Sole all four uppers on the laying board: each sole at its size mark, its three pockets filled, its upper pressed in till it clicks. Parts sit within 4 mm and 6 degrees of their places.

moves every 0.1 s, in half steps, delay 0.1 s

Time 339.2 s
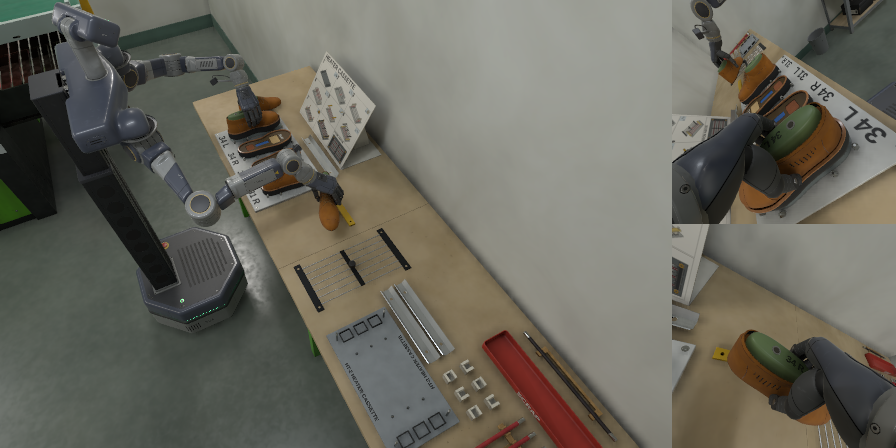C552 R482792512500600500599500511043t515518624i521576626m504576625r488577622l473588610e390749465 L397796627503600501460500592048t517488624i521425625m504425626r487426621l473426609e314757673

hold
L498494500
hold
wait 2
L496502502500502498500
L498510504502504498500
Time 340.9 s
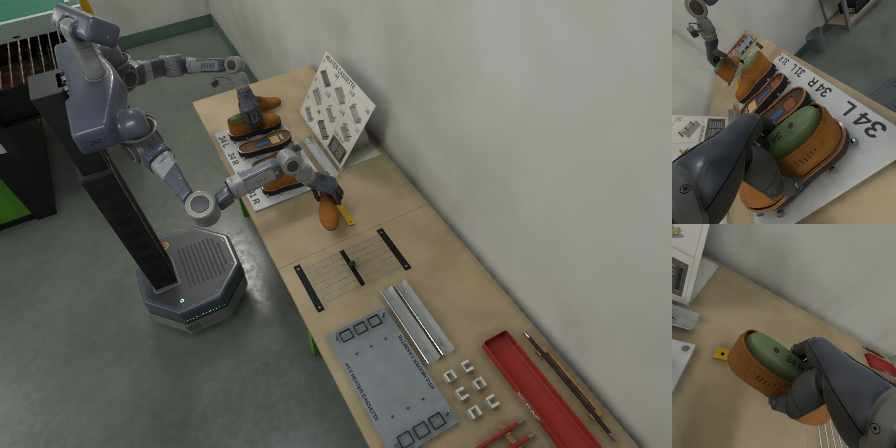C552 R481791512500600500599500511043t515518624i521576626m504576625r488577622l473588610e390749465 L397799628504600502462500592060t516494625i521418625m504419626r487418622l473417610e315758673

Lt499498500
Lt499498500
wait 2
R496466502 L496472500
R492436506500496500500 L496444502t500501500i500498500m500499500r500498500l500499500
R476416526500484500500 L496416508e512458512
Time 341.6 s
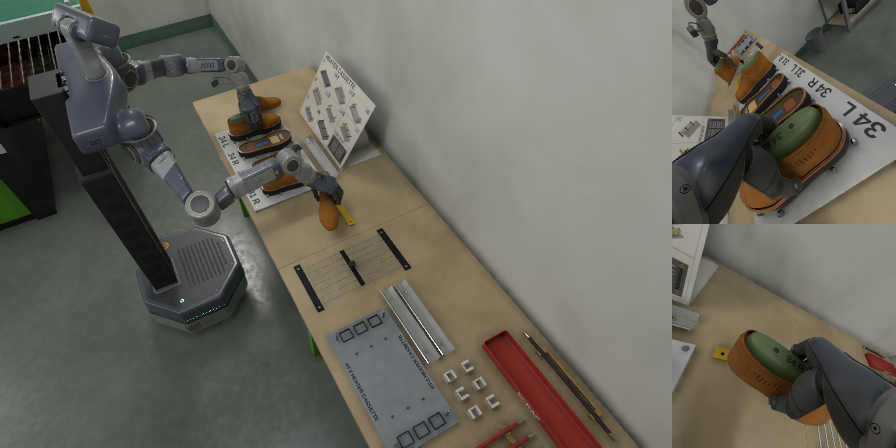C552 R481790512500600500599500511043t515518624i521576626m504576625r488577622l473588610e390748465 L397797628504600502462500592065t515493624i521414625m504413626r487413621l473411609e315757673

R458416548500472500500t502534489 L496402520500498500500e512446516
R440440572500456500500e502480496 L496422556500496500500e500456516
R428470588498446500500e500498500 L498460592498492502500e488474512
R424492594500442500500e502510506 L500498612498490502500e484490508
R424502596500440500500e506516512 L500524618498490502500e488500504
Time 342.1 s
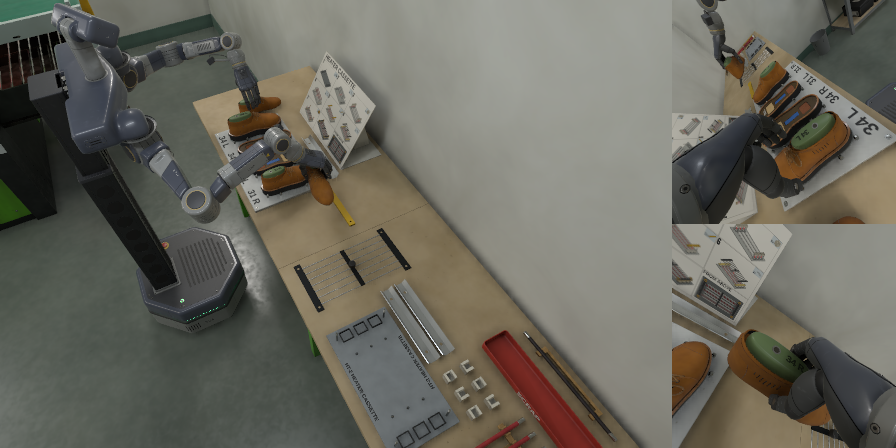C552 R470774527500600500591500542043t516518624i521576626m504576625r488577622l473588610e390742464 L397778639503600502459500591067t515494624i521412625m504412626r487412621l473410609e315747677

R424510594500442500500e512518518 L500538614498490502500e494502502
R422512594500442500500e516514522 L498540604498490502500
R422514594500442500500e522516532 L498532582500492502500
R424514592500442500500e526516538 L498522558502494502500
R424518592500442502500e530516546 L498512530
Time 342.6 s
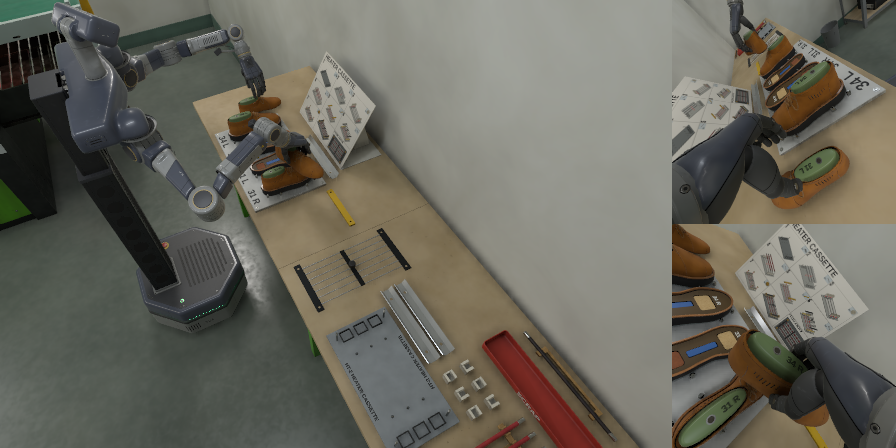C552 R449777553501600499555500584042t516519624i521576626m504575625r488576622l473588610e393747468 L397787668501600499451501587067t515494624i521412625m504412626r487412621l473410609e313747678

R424520590500442502500e532516554
R424520590500442500500e532514558
R424520590502442500500e532512566
R426522592502444500500e532510574
R426524590500444500500e532508582
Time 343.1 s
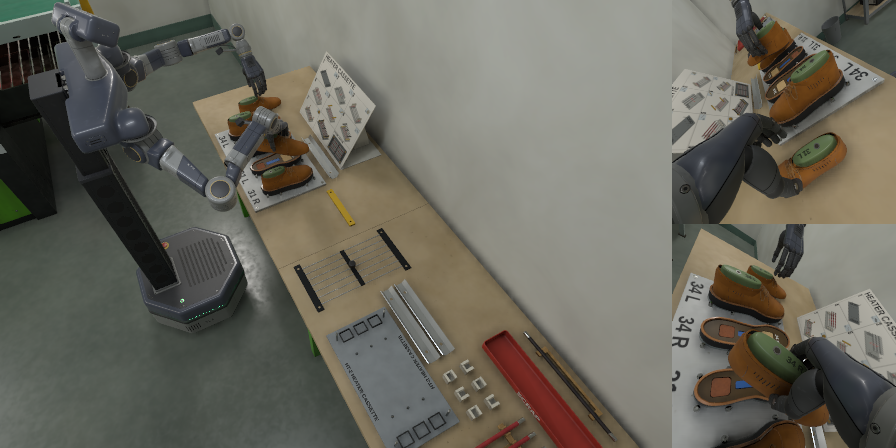C552 R429783578501600499502500600042t516519624i521576626m504575625r488576622l473588610e402751483 L397788672500600500450500586067t515494624i521412625m504412626r487412621l473410609e314746678

R428530586500444500500e526512588
R434534580500450500500e518512586
R452536556502464500500e508514564
R472534530502480500500e500516534
R488520510e498512516
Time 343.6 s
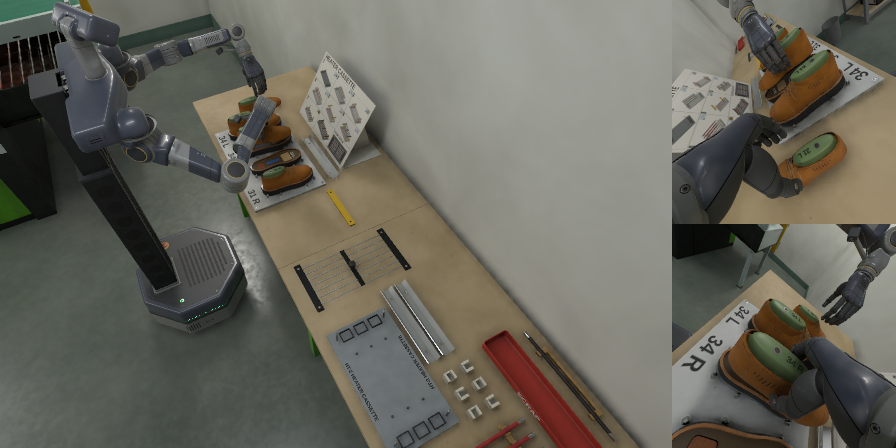C552 R412793600501600499456501590042t516519624i521576626m504576625r488576622l473588610e407754504 L397789672501600500450500586067t515494624i521412625m504412626r487412621l473410609e313746678

Re500502506
R498496496500500500500
hold
hold
hold
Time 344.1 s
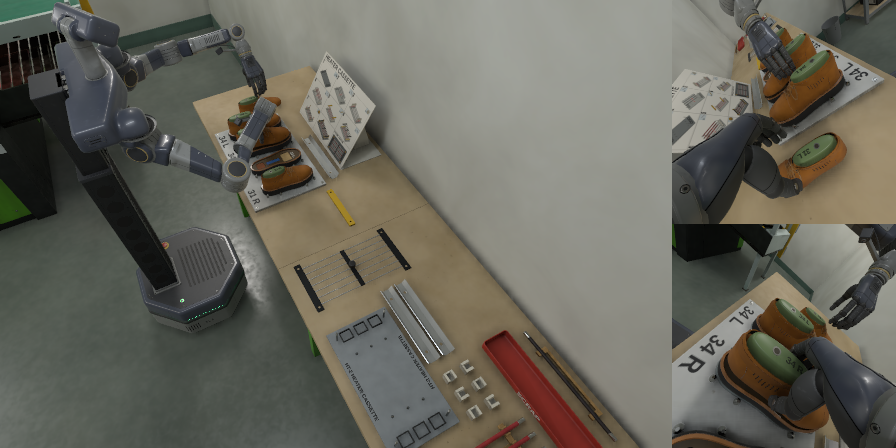C552 R410796601500600500453500589045t516517624i521577626m504576625r488577622l473588610e407755506 L397788672501600500450500586067t515494624i521412625m504412626r487412621l473410609e313746678

R500496498
R500496496 L498498496
hold
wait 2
R498500498502496496500
R496502498502494492500
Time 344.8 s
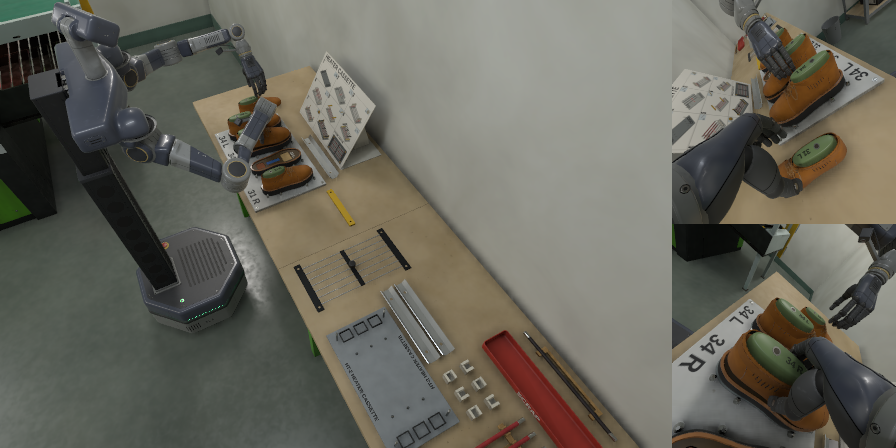C552 R410796601500600500454500589046t516516624i521577626m504576626r488577622l473588610e407755506 L397788672501600500450500586067t515494624i521412625m504412626r487412621l473410609e313746678

R496504496502496494500
R498506496
R500508498
R498508498
R498504498
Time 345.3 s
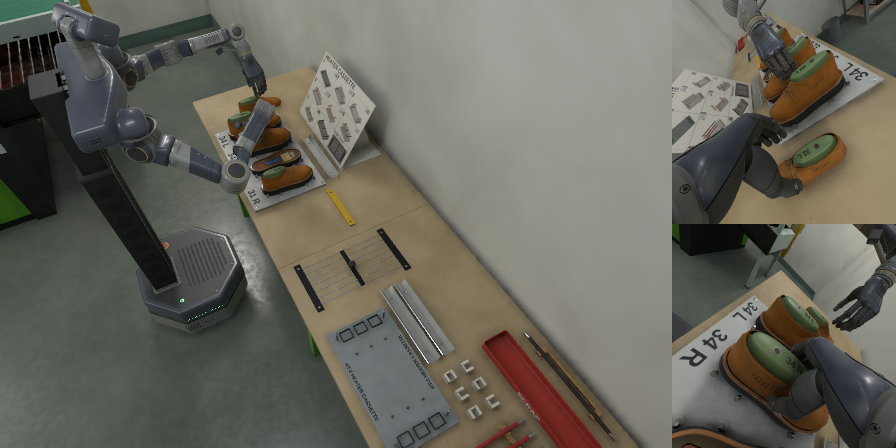C552 R410798601504600501451501587046t516516624i521577626m504576626r488577622l473588610e406756505 L397788672501600500450500586067t515494624i521412625m504412626r487412621l473410609e313746678

hold
L500500498
hold
R500506498t500536489i500480495m501489497
R498512498
R498520498
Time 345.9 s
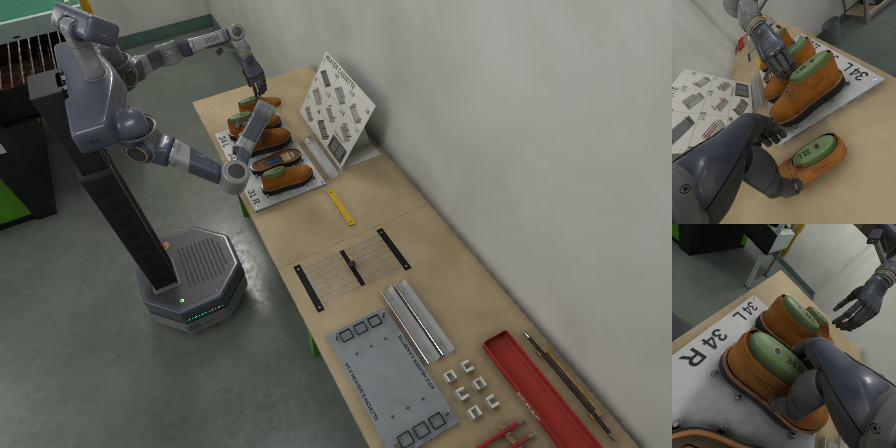C552 R410798601504600501451501587046t516516624i520577626m505576625r488577622l473588610e406757505 L397789672501600500450500586067t515494624i521412625m504412626r487412621l473410609e314746677

R500528498
R500534498498498500500t503537489m500490497
R500534498
hold
R500532496
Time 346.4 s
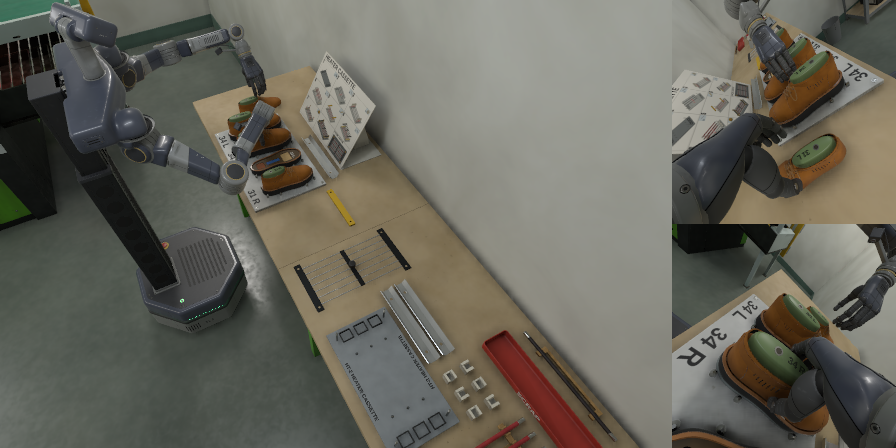C552 R410799601505600502451501587046t516514624i521576625m504575625r488576621l473588610e406757505 L397788671501600501450500586067t515494624i521412625m504412626r487412621l473410609e314746677

R500530496
R500516496
R500498496e504492500
R500484496e506486500
R498474496e506486500
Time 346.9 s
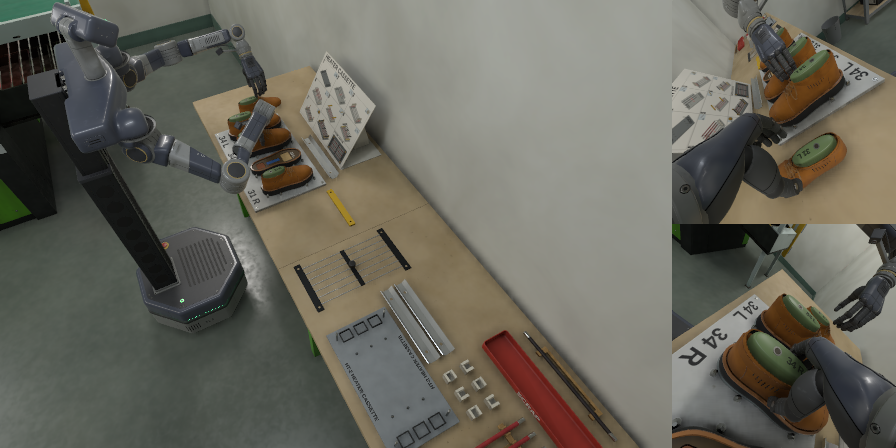C552 R410799601504600500450502587046t517515624i521577625m504576625r488576622l473588610e406756506 L398789672500600500450500586067t515494624i521412625m504412626r487412621l473410609e314747677

R496472496
hold
hold
R498494500
hold
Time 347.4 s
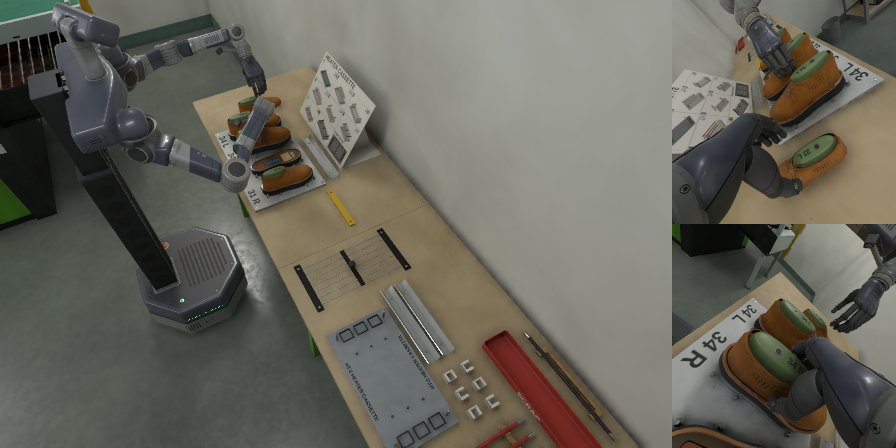C552 R410795601504600501451501587046t517515624i521577625m504576625r488576622l473588610e407755505 L397788672501600500450500586067t515494624i521412625m504412626r487412621l473410609e313747678

hold
hold
hold
R498502496502498498500
R500508496502496496500
R500512496502496498500
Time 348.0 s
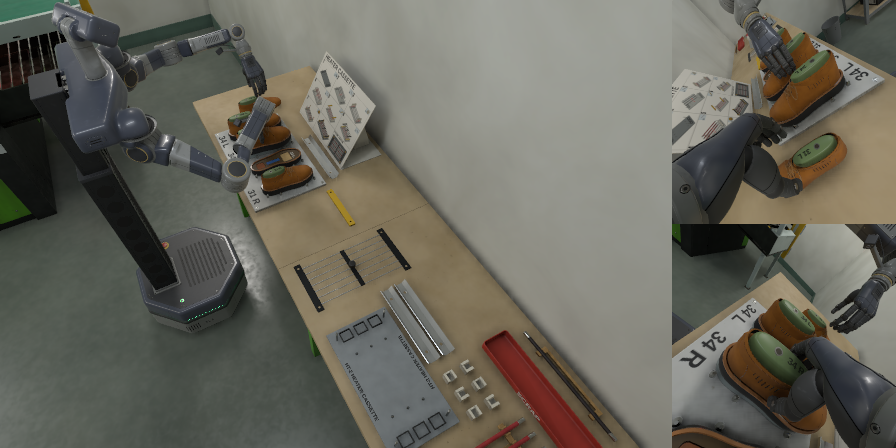C552 R410796601504600501450501587046t517515624i521577625m504576625r488576622l473588610e407755505 L398789672501600500450500586067t515494624i521412625m504412626r487412621l473410609e313747678

R498512498t500528494i500485497m500492498r500496499
R498506498t500510499i500495500m500497500r500499500
Rt500499500i500501500m500501500r500501500
Rt500498500i500502500m500502500r500502500l500502499
R500500498t500497500i500503500m500503500r500503500l500504499
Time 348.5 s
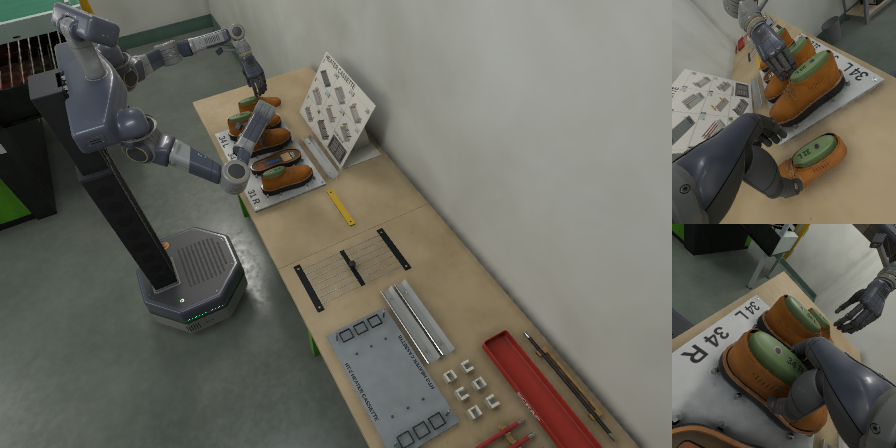C552 R410799601505600502448501586049t517514624i521578626m504577626r488577622l473588610e406757505 L397788672501600500450500586067t515494624i521412625m504412626r487412621l473410609e314747678

Rt500496500i500504500m500504500r500504500l500505498
R498500498t499492500i500508500m500508500r500508500l499508497
Rt499495500i500505500r500507500l499507497
Rt499498500l499505498
Rl499502500
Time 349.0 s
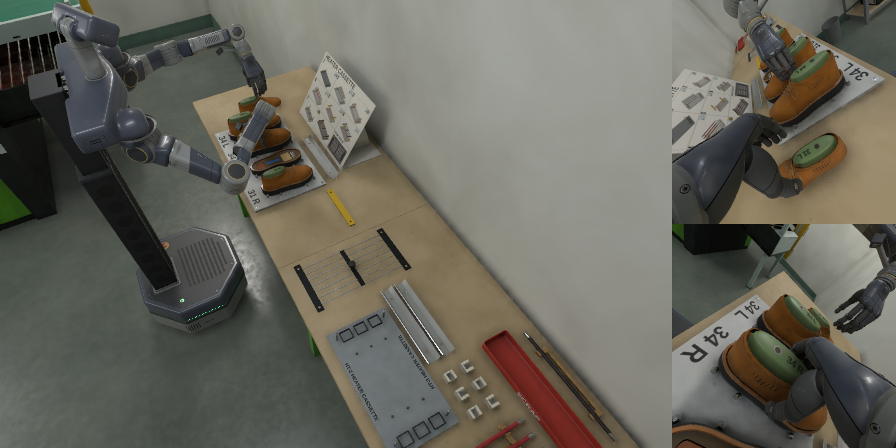C552 R411799601505600502449501586064t516506624i521586626m504585626r488585622l473592608e406757505 L398789672501600500450500586067t515494624i521412625m504412626r487412621l473410609e314747678

Rt499501500l499500500
Rl500497501
Rl500496501
hold
hold
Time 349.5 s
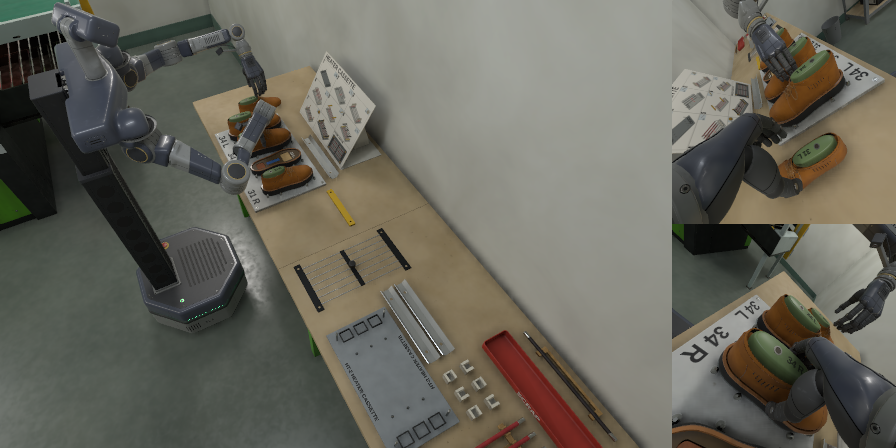C552 R411799601505600502449501586064t515507624i521586625m504586625r488587622l473589609e406757505 L398789672501600500450500586067t515494624i521412625m504412626r487412621l473410609e314747678

L498518498
L498540496
L498554496
L498556498500500500500
L498552498
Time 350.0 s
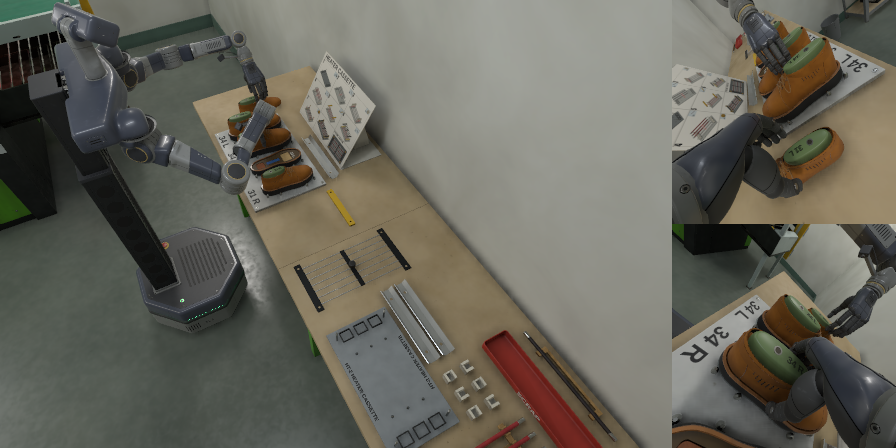C552 R411799601505600502449501586064t515507624i521586625m504586625r488587622l472589609e406757505 L397798672500600500450500586067t515494624i521412625m504412626r487412621l473410609e313750676

L498546496
L498542498
L498536498
L498520498
hold
